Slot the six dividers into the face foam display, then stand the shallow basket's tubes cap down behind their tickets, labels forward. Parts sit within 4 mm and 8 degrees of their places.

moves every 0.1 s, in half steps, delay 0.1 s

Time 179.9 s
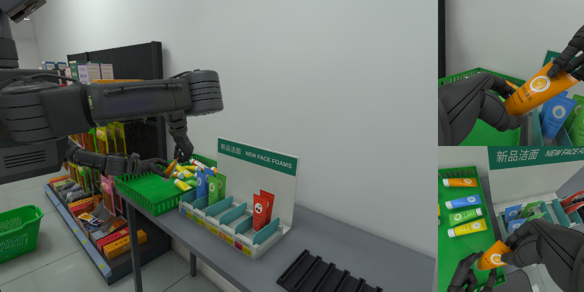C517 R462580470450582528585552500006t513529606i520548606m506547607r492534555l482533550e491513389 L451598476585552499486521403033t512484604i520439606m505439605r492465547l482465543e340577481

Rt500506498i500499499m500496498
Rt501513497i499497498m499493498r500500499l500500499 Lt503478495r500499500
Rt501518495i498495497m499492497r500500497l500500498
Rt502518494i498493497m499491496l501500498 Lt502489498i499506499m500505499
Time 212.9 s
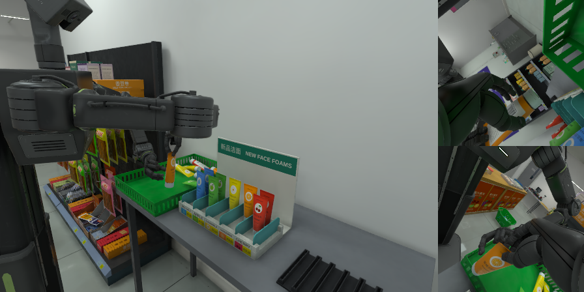C517 R458572462482598503408483536001t513531605i521545605m505545605r492534550l482534545e486524381 L449594465592516465536500593041t513488605i520434606m505434606r492465548l482465543e381537546

R517496475498524499500e503486453 L486504527478474514500r500500505l500501502
R524494466498534499500r500501498l500501499 L506508523474470516500r500500504l501502503
R530494460498540499500 L516510523473468518500l500501502
R531494456497544498500 L518510523473466518500r500500502
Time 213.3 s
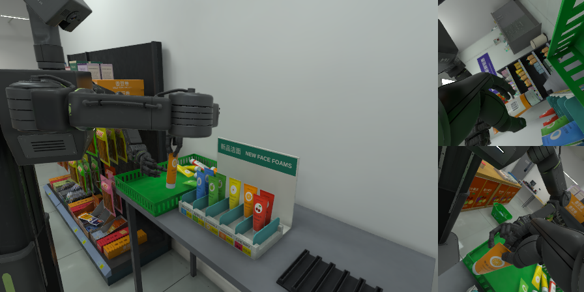C517 R460572458484599504413484547001t513531605i521545605m505545605r492535548l482534544e487522375 L445595470595520476522514597044t513489605i520432606m505433606r492466554l482467547e374538547

R531494456497546498500 L518510523473466518500l500500501
R531492456497546498500 L516510523473466518500l500500501
R531494456498546499500e486476425 L516510523473466518500
R532494457497546498500 L517510524471466517500l500500501
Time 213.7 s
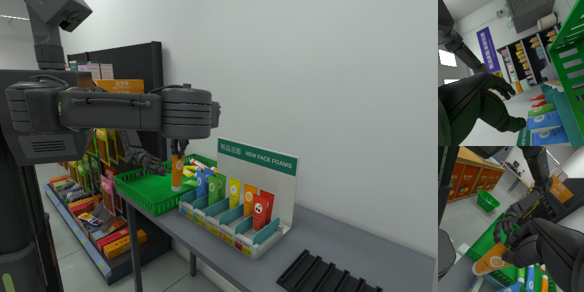C517 R466571451486599506429486569001t513531605i521545605m505545605r492535547l482535543e486520361 L449597475596528491500531595044t513489605i520432606m505432606r492466555l482468549e373541546

R532494457497544498500 L517510524471466517500
R532492457497544498500 L519508525474466516500
R532494457497546498500 L518508523474466516500
R530494457497546498500 L518508523473466518500
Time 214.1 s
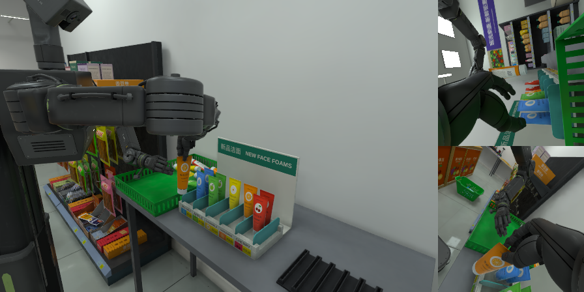C517 R472570444489599508450488586001t513531605i521545605m505545605r492535547l482535543e483515350 L452599480593537504478546586044t513489605i520432606m505432606r492466556l482468550e373544545

R530494457497546498500 L517508524473466518500
R530494457498546499500e474474453 L519510525473466518500
R531494458498546499500e473472455 L519510525473468518500
R531492458496544499500e474470457 L519508525473466518500
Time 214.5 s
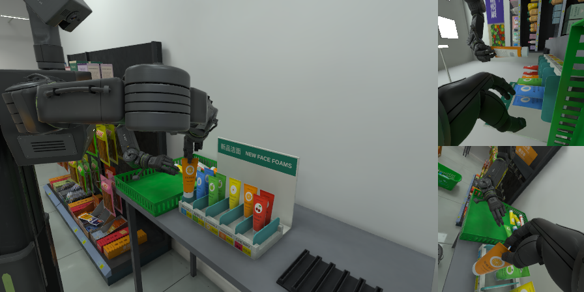C517 R478569437493599509476490597001t513531605i521545605m505545605r492535547l482535543e479511340 L456601485586549515456555571044t513489605i520432606m505432606r492466556l482468550e373546544

R531492458496544499500 L519508525473466518500
R531492458497546498500 L519508525473466518500
R531494458497546498500 L519508525473466518500e519506496
R531494458497546498500 L519508525473466518500
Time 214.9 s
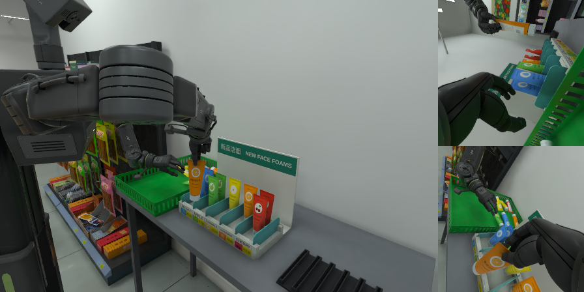C517 R484568430495600509503492600001t513531605i521545605m505545605r492535547l482535543e474507332 L459604490576561523438560550044t513489605i520432606m505432606r492466556l482468550e375548543

R531494458497546498500 L519508525474468516500
R531494458497546498500 L519510528474468516500
R531494458497546498500 L519508528473466518500
R531494458497546498500 L521508526473466518500
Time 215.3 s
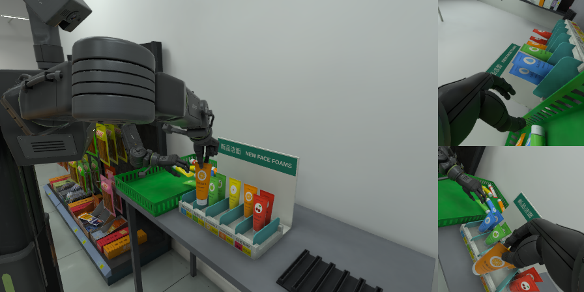C517 R490568423499600508530493595001t513531605i521545605m505545605r492535547l482535543e470506326 L462606495565572526424559527044t513489605i520432606m505432606r492466556l482468550e378549543

R533496460497546498500e484500481 L521508526473466518500
R537500467497544498500 L519508528473466518500
R541508480496540499500 L519508528471466517500
R549520500496534499500 L521508529473468518500
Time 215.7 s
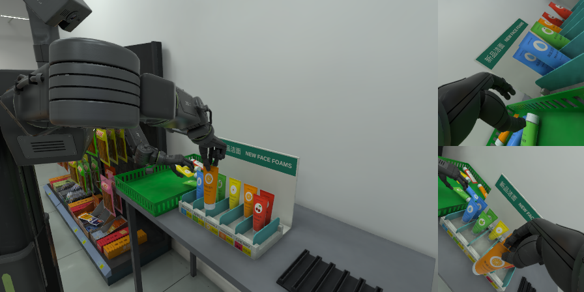C517 R497567415502600506557494582001t513531605i521545605m505545605r492535547l482535543e467507323 L466608500549584524414551498044t513489605i520432606m505432606r492466556l482468550e382549542

R554534520497524498500 L521510529473468518500
R557544540498514499500 L521510529473468518500e526494498
R557550552 L521510529473466518500e528494498
R555552558 L520508531473466518500e526492498
